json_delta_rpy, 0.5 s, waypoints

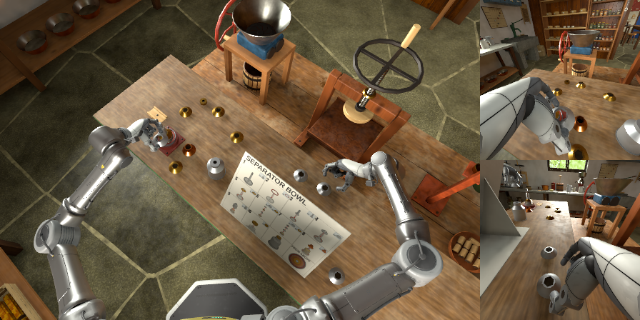R 577 -519 48, -27 43 -86, 86 51 -2, 38, tips 13 14 127, 16 88 129, 7 47 80, -11 43 71. L 752 146 168, -7 -50 -87, -99 10 2, 31, tips 14 -18 125, 17 -81 124, 7 -49 68, -11 -47 60. Base. Camera 198 -123 1155, 41 -3 -91, -7 -100 0

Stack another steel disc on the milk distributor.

{"right": {"position": {"x": -0.1, "y": 0.1, "z": 0.1}, "grip": 0.37, "thumb": {"thumb_x": 0.5, "thumb_y": 0.0, "thumb_z": 0.0}, "index": {"index_x": 0.0, "index_y": 0.8, "index_z": 0.6}, "middle": {"middle_x": 0.0, "middle_y": 0.2, "middle_z": -0.1}, "ring": {"ring_x": 0.0, "ring_y": 0.6, "ring_z": -0.6}}, "left": {"position": {"x": 82.0, "y": 43.5, "z": 8.3}, "rotation": {"roll": 0.2, "pitch": -0.5, "yaw": 8.6}, "grip": 0.15, "thumb": {"thumb_x": 4.0, "thumb_y": -28.0, "thumb_z": -9.0}, "index": {"index_x": 3.9, "index_y": 26.2, "index_z": -10.1}, "middle": {"middle_x": 0.0, "middle_y": 0.7, "middle_z": 0.6}, "ring": {"ring_x": 0.0, "ring_y": 0.7, "ring_z": 0.3}}}
